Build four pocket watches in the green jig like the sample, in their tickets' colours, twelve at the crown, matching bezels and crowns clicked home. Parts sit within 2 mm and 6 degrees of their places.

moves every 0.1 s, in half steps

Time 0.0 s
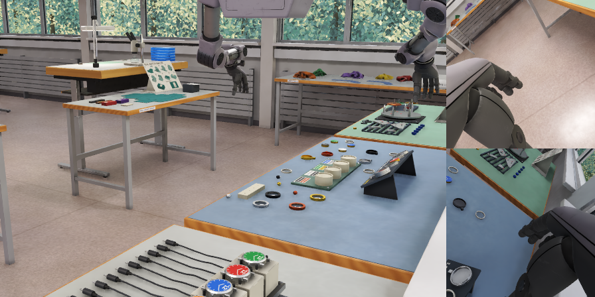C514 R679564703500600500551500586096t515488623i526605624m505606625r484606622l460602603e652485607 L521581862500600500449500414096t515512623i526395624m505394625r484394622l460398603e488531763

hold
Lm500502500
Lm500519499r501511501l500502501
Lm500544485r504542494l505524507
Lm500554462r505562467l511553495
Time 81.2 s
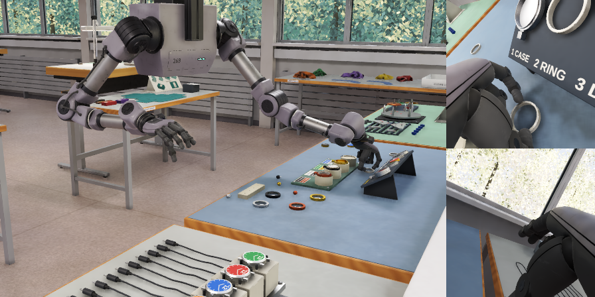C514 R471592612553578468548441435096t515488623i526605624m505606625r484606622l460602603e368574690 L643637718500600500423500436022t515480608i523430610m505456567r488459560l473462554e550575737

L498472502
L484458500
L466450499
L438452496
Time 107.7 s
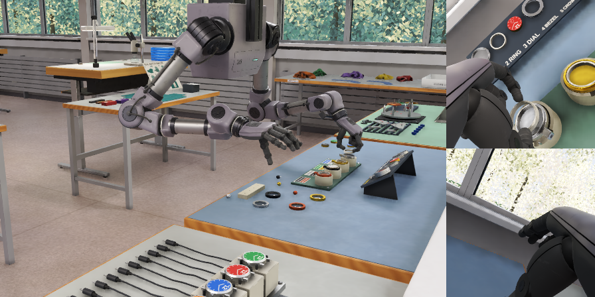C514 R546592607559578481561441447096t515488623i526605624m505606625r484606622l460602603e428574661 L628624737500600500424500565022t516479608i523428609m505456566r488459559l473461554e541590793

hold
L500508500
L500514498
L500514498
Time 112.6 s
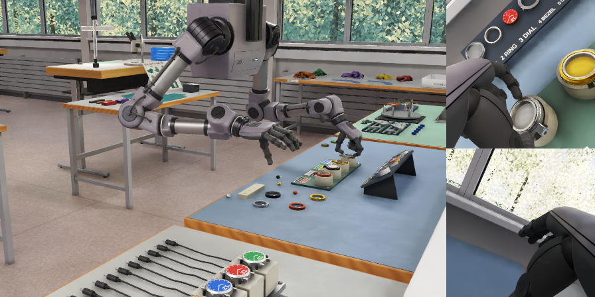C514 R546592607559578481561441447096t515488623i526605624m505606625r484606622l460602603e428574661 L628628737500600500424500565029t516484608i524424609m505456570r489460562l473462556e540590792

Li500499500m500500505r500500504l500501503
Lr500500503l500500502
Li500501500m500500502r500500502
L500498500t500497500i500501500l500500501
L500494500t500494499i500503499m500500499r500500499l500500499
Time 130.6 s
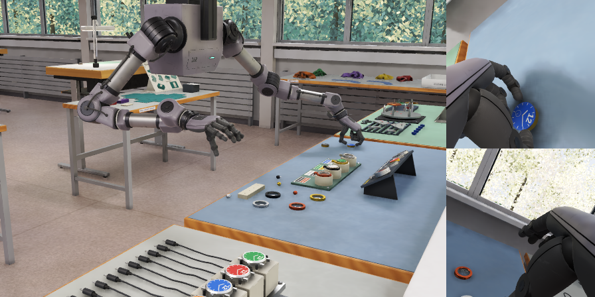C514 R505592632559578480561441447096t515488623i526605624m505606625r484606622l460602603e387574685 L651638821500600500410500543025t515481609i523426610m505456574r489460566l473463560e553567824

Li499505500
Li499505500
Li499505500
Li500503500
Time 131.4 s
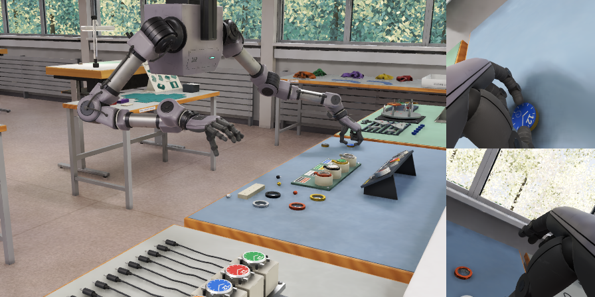C514 R505592632559578480561441447096t515488623i526605624m505606625r484606622l460602603e387574685 L651638821500600500410500543017t516477608i523433609m505456572r489460564l473463558e553567824

Lt500495499m500500497r500500497
Lm500500497l500500498
Lm500500497r500500497l500500498
hold
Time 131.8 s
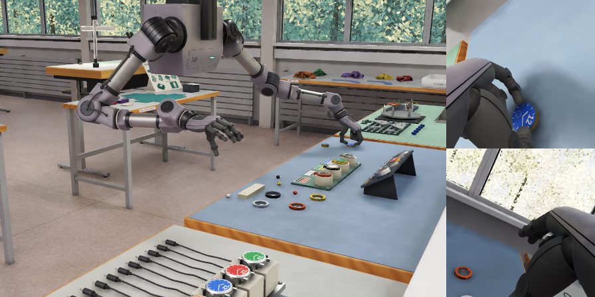C514 R505592632559578480561441447096t515488623i526605624m505606625r484606622l460602603e387574685 L651638821500600500410500543017t515477609i523433610m505456568r489460560l473463555e553567824

L500496500m500500497r500499497l500500498
L500490500
L500480502t501495498m500500497r500499498l500499498
L500472500
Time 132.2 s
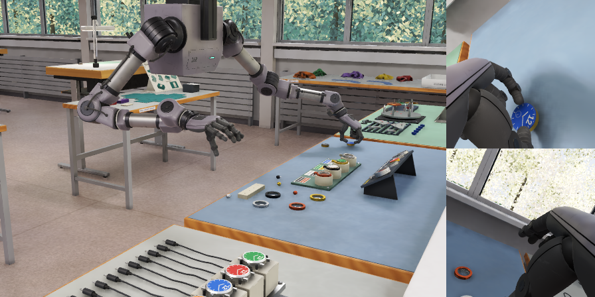C514 R505592632559578480561441447096t515488623i526605624m505606625r484606622l460602603e387574685 L651635822500600501410500543017t515477609i523433610m505456564r488459557l473462553e552566826

L497458488498502500500
L493450471498506500500m500499499r500499499l500499499
L487452448500514500500
L481460426500520502500
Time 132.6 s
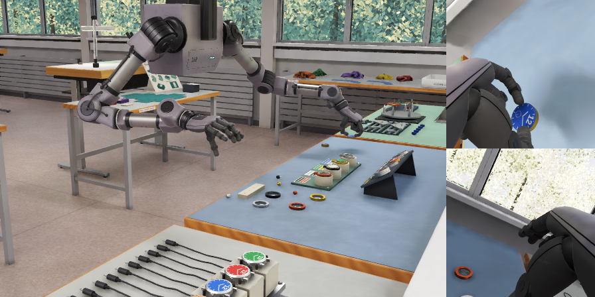C514 R505592632559578480561441447096t515488623i526605624m505606625r484606622l460602603e387574685 L649625813500600500413500550018t515477609i523433610m505455563r488458556l473461552e549565831

L475476407500524502500r500499500l500499499
L470490393500528500500
L467500386500530500500
L469500384498530500500
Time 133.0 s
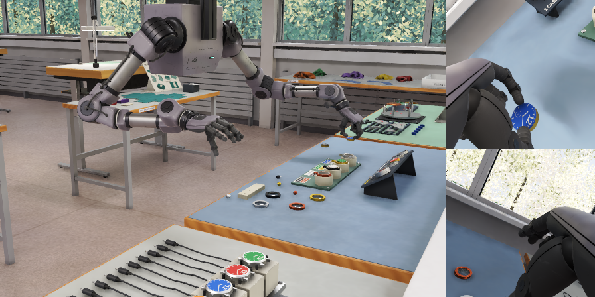C514 R505592632559578480561441447096t515488623i526605624m505606625r484606622l460602603e387574685 L642623790500600501425500567018t515477609i523433610m505455563r488457556l472460551e547571826

L471500385498530500500
L471500389500528502500
L469500386500530502500
L469500384498530500500
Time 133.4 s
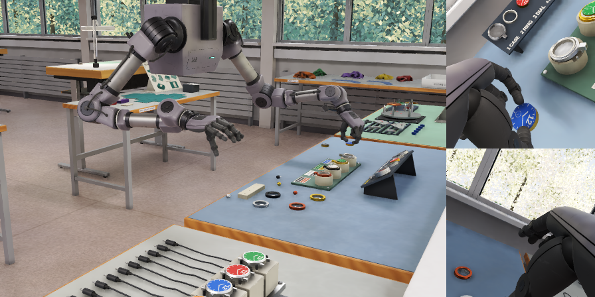C514 R505592631559578480561441447096t515488623i526605624m505606625r484606622l460602603e387574686 L636623765500600500442500582018t515477609i523433610m505455563r488457556l472460551e546579811

L469500384498530500500
L469500388500528500500
L473500405500524500500
L479500424500520502500
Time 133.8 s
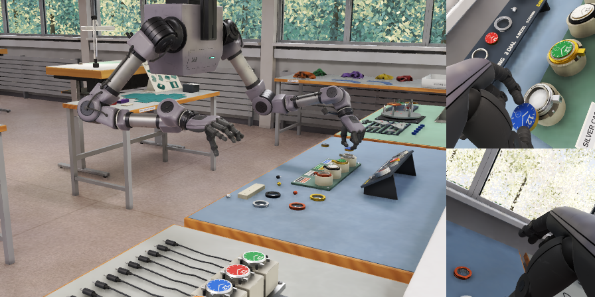C514 R505592631559578480561441447096t515488623i526605624m505606625r484606622l460602603e387574686 L630623742500600500459500591018t515477609i523433610m505455563r488457556l472460551e546583792

L485498446500516502500
L491498469500510500500
L495500487
hold
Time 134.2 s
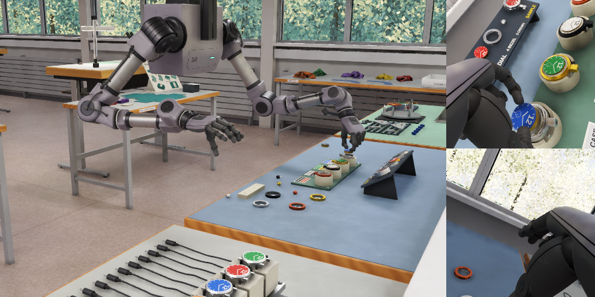C514 R505592632559578480561441447096t515488623i526605624m505606625r484606622l460602603e387574685 L628623736500600500465500594018t515477609i523433610m505455563r488457556l472460551e546583785

hold
L502500500
hold
L500504500
L502512500
L502518502
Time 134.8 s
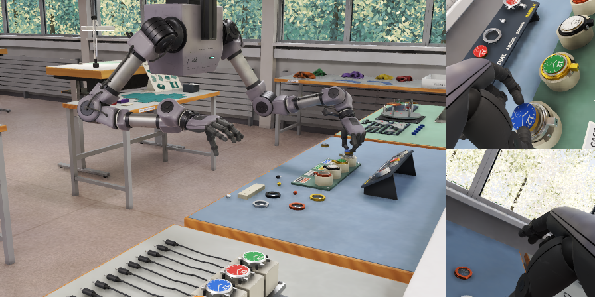C514 R505592632559578480561441447096t515488623i526605624m505606625r484606622l460602603e387574685 L628624736500600500465500594018t515477609i523433610m505455563r488457556l472460551e546583785

L502516500
L500512500
L500508500
L500508500
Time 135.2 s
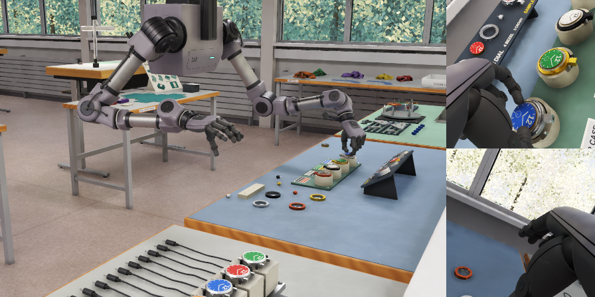C514 R505592631559578480561441447096t515488623i526605624m505606625r484606622l460602603e387574685 L629627736500600500465500594018t515477609i523433610m505455563r488457556l472460551e546583785

L500506500
L500504500
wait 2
Lt501498499i500503499
Lt500500501i500501500
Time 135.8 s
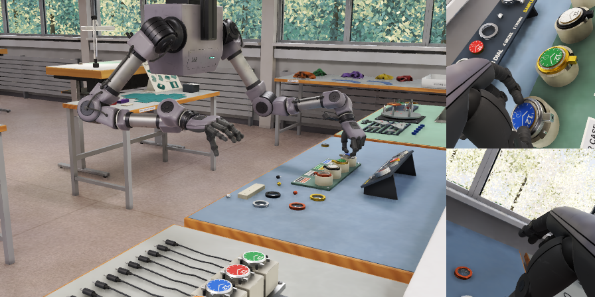C514 R505592632559578480561441447096t515488623i526605624m505606625r484606622l460602603e387574685 L629628736500600500465500594018t515477608i523432610m505455563r488457556l472460551e546583784

Lt500501500i500499500
hold
Lt500502500i500498500
L498502500i500498500
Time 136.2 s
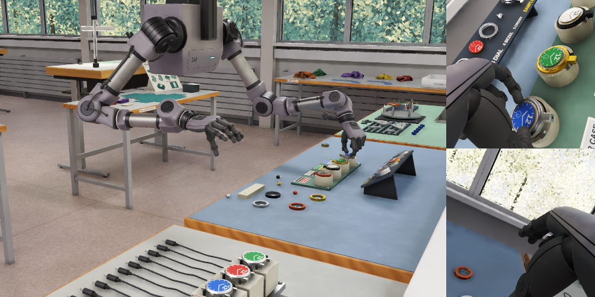C514 R505592632559578480561441447096t515488623i526605624m505606625r484606622l460602603e387574685 L629628736500600500465500594019t515477608i523432609m505455563r488457556l472460551e546583784

Lt500507501i501493500m500500501
Lt500507501i501492500m500501505r500502504l500501504
Lt501506500i501493500m500500506r500503506
Lt500502500i500498501m500500506r500503507l500501505
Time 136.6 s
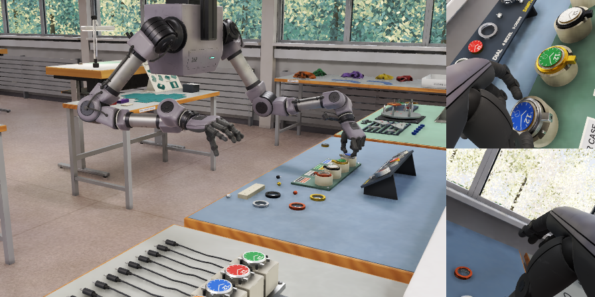C514 R505592632559578480561441447096t515488623i526605624m505606625r484606622l460602603e387574685 L628628736500600500465500594029t515484609i524424609m505456567r488459560l473461554e546584784

Lt500498500i500501501m500500506r500501506l500501504
Li500502500l500501504
hold
Lm500500501
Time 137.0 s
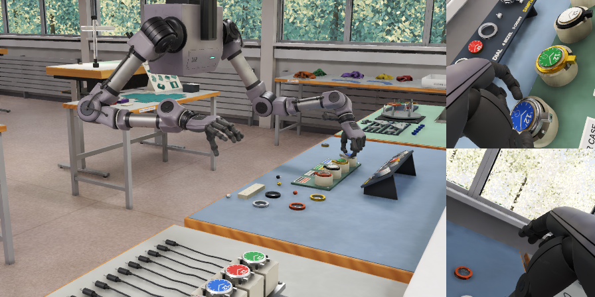C514 R505592632559578480561441447096t515488623i526605624m505606625r484606622l460602603e387574685 L628628736500600500465500594027t515483609i523425610m505456573r489460565l473462559e546584784

hold
Lt500499500
hold
Lt500503500i500497501
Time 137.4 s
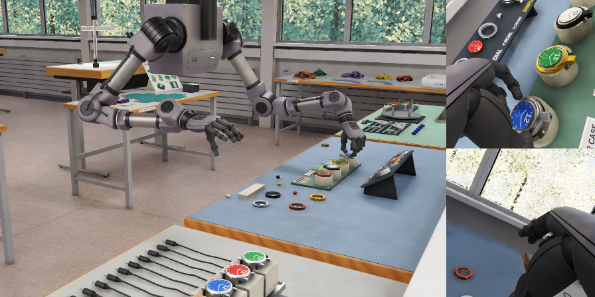C514 R505592632559578480561441447096t515488623i526605624m505606625r484606622l460602603e387574685 L628628736500600500465500594027t515482609i523425610m505456574r489460566l473462559e546584784

Lt501506504i501494505
Lt500506504
hold
L500500500501500506500
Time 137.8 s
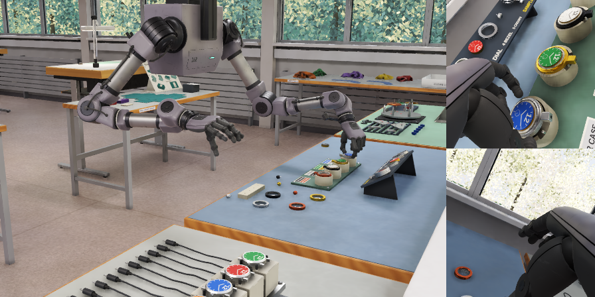C514 R505592632559578480561441447096t515488623i526605624m505606625r484606622l460602603e387574685 L628628736499600500465500594036t515488613i524419614m505456574r489460566l473462559e546583784

L502500500503500514500
L504500500503500514500
L502504502
L498506502502500502500
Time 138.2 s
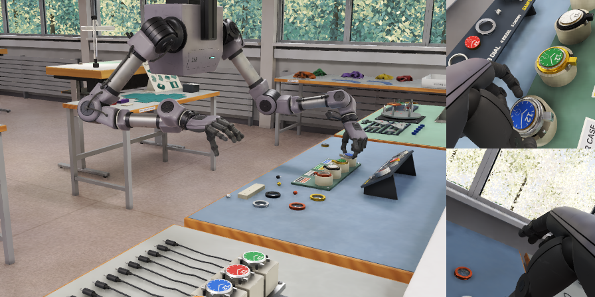C514 R505592631559578480561441447096t515488623i526605624m505606625r484606622l460602603e387574685 L629628736492600502465496594036t515489613i524419614m505456574r489460566l473462559e550581783

hold
hold
hold
L500500500
Lt500496495i500504495
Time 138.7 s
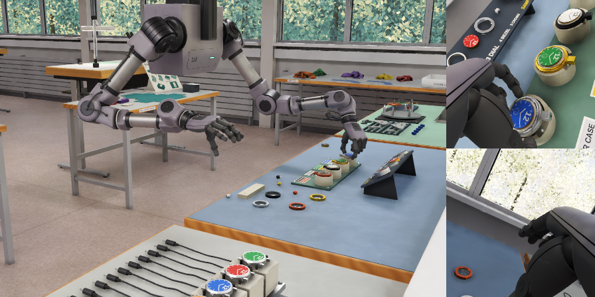C514 R505592632559578480561441447096t515488623i526605624m505606625r484606622l460602603e387574685 L628629737492600502465495594036t515488612i524419614m505456574r489460566l473462559e550581782

Lt500494496i500505495
Lt500495497i500500499
Lt500496499i500497502
Lt500495500
Lt500494500i500499501
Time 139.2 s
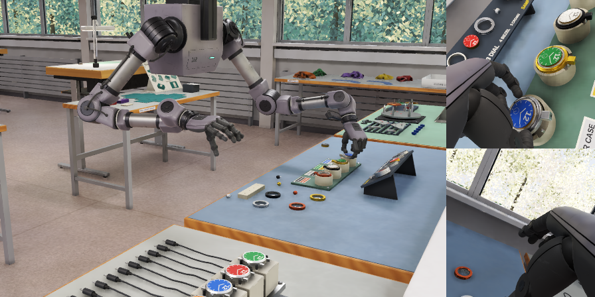C514 R505592632559578480561441447096t515488623i526605624m505606625r484606622l460602603e387574685 L628629737492600502465495594028t515481609i524420612m505456574r489460566l473462559e550581782

Lt500499500i500502500
Lt500494498i499508498m500500499r500500499l500500499
Lt501489497i499514496m500500497r500500497l500500497
Lt502484495i499516495
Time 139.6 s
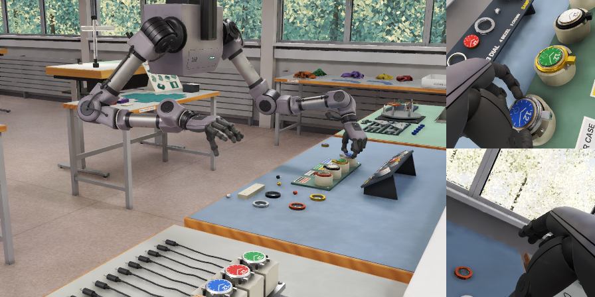C514 R505592632559578480561441447096t515488623i526605624m505606625r484606622l460602603e387574685 L628629737492600502465495594026t515481608i524423612m505456572r489460564l473462558e550581782

Lm500500497r500500497l500500498
Lm500500497r500500497l500500498
Lm500500497l500500498
Lm500500497r500500497l500500498
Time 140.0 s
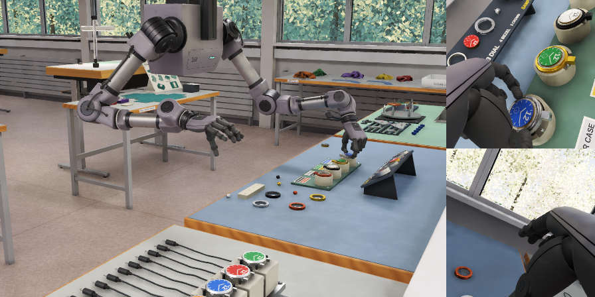C514 R505592632559578480561441447096t515488623i526605624m505606625r484606622l460602603e387574685 L628629737492600502465495594026t515480608i524423612m505456568r489460560l473462555e550581782

hold
L500500498m500500497r500499497l500499498
L500496498
L500494498500504498500m500500497l500499498
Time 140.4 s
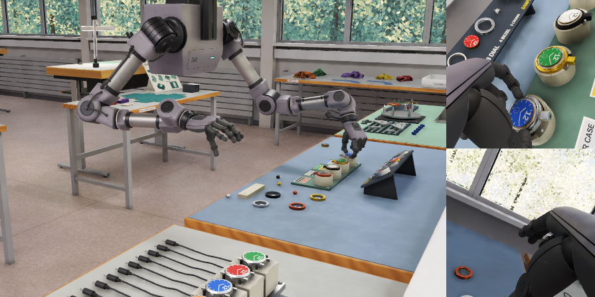C514 R505592632559578480561441447096t515488623i526605624m505606625r484606622l460602603e387574685 L628628737492600502465495594025t514480608i524423612m505456565r488459557l473461552e549581782

L502490498498514496500m500499498r500499499
L500490500498524496500
L500492500497530494500r500498499l500499499
L498494502497528492500
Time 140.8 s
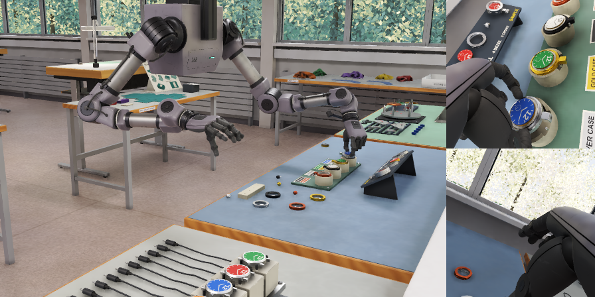C514 R505592631559578480561441447096t515488623i526605624m505606625r484606622l460602603e387574685 L628627736497600501483498599026t514479608i524422612m505455563r488457556l472460551e551580783

L498496504497524492500
L498498502496516496500
hold
hold
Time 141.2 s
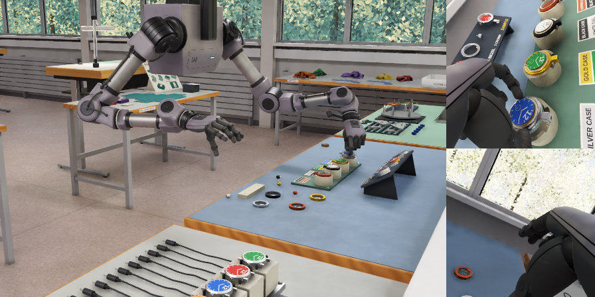C514 R505592632559578480561441447096t515488623i526605624m505606625r484606622l460602603e387574685 L628626737500600500492500600026t514479608i524422612m505455563r488457556l472460551e552579784

L502502502492490503500
L504504504485482507500
L504506504489486505500
L502506500
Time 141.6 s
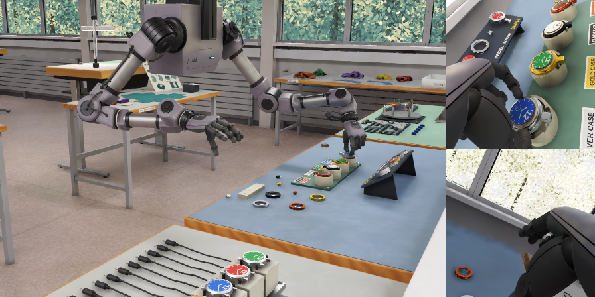C514 R505592632559578480561441447096t515488623i526605624m505606625r484606622l460602603e387574685 L629627737497600492483507598026t514479608i524422612m505455563r488457556l472460551e552580787

L500506498
L500506500
L500506500
L500504500
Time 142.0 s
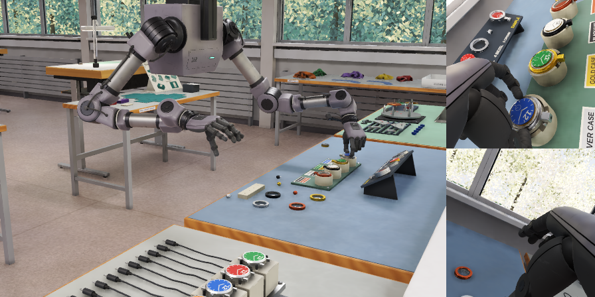C514 R505592632559578480561441447096t515488623i526605624m505606625r484606622l460602603e387574685 L629629737497600492483507598026t514479608i524422612m505455563r488457556l472460551e552580787

hold
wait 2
L500500500t502492499i499508498
Lt500499500i500501500
Lt500501500i500499501
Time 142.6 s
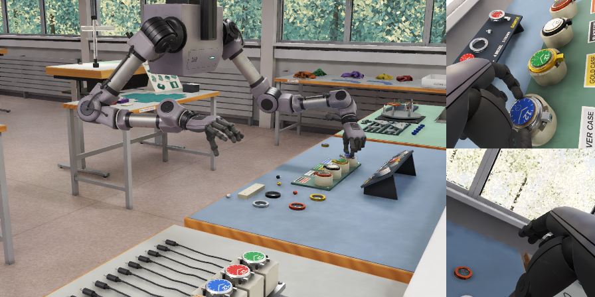C514 R505592632559578480561441447096t515488623i526605624m505606625r484606622l460602603e387574685 L629629737497600492483507598026t514479609i524422612m505455563r488457556l472460551e551580787

Li500499502
Lt500502500i500498503
Lt500502500
Lt500502500i500499502
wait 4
L500500500
L500498500
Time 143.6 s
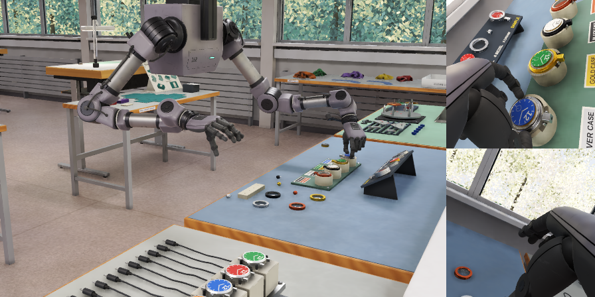C514 R505592632559578480561441447096t515488623i526605624m505606625r484606622l460602603e387574685 L629629737497600492483507598030t514482608i524420616m505455563r488457556l472460551e551580787

L500492500504500498500
L500490496508500497500t500502500m500501502r500501502l500501501
L499490492511500495500t501504503i500500499m500501505r500501505l500501504
L499490492511500495500i500500497m500502507r500501505l500501504
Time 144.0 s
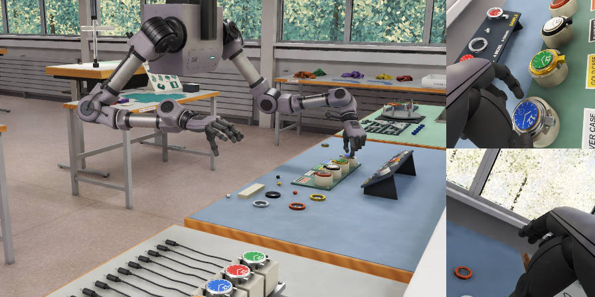C514 R505592631559578480561441447096t515488623i526605624m505606625r484606622l460602603e387574685 L629627736500600498483501599032t514485610i524420616m505456567r488458559l473461553e551580785

Lt501503502i500501497m500501507r500501505l500501505
Li500501497m500500506r500501505l500501504
L500500500r500501504l500501504
Lr500501503
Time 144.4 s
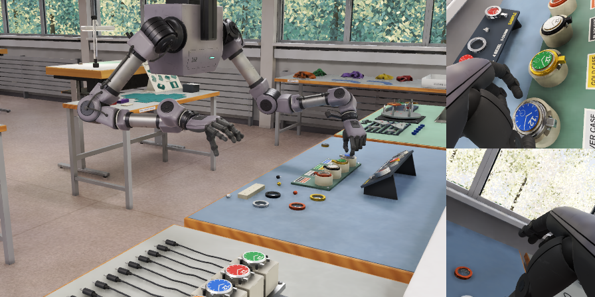C514 R505592632559578480561441447096t515488623i526605624m505606625r484606622l460602603e387574685 L628626736500600500483500599033t515487611i524421612m505457574r489459565l473462559e550581784

Lt501497497i500502497
Lt501495497i500505497
hold
Lt500496500i500503500
Lt500496500i500502500
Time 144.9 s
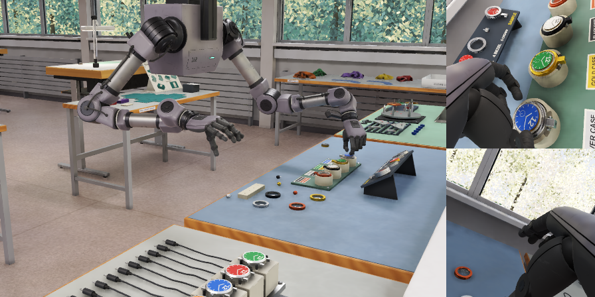C514 R505592632559578480561441447096t515488623i526605624m505606625r484606622l460602603e387574685 L628626736500600500483500599026t516482608i523426609m505457574r489460566l473462559e550581784

Lt500499500i500501500
L500502500t500498499i500503499
L500508500t499501500i500501500
L500510500
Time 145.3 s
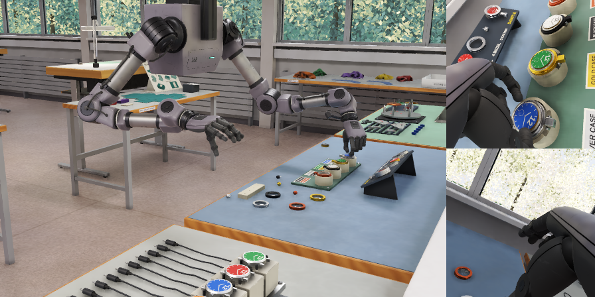C514 R505592632559578480561441447096t515488623i526605624m505606625r484606622l460602603e387574685 L628627736500600500483500599022t516479608i523428609m505457574r489460566l473462559e550581784

L500508500i500499501
L500506500
hold
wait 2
Lt500496500i499504500
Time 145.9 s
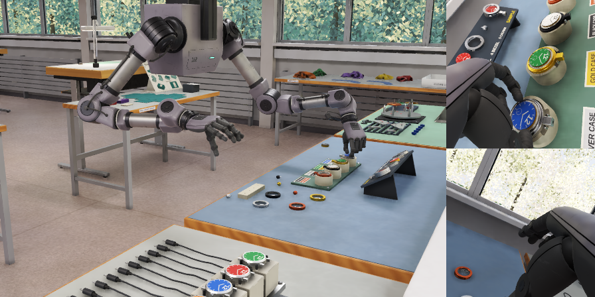C514 R505592632559578480561441447096t515488623i526605624m505606625r484606622l460602603e387574685 L628628736500600500483500599023t515480609i523428610m505457574r489460566l473462559e550581783

Lt500494500i499505500
Li500501500
hold
Lt501500499i500504498
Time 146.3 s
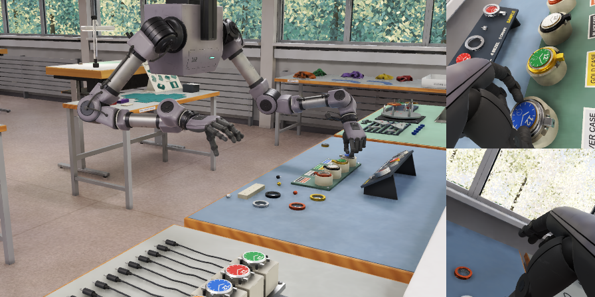C514 R505592631559578480561441447096t515488623i526605624m505606625r484606622l460602603e387574685 L628628736500600500483500599019t515476609i523429610m505457574r489460566l473462559e550581783

Lt501499499i500507498m500500497r500500497l500500498
Lt501498499i500508498
Lm500500497r500500497l500500497
Lt500496499m500500497r500500497
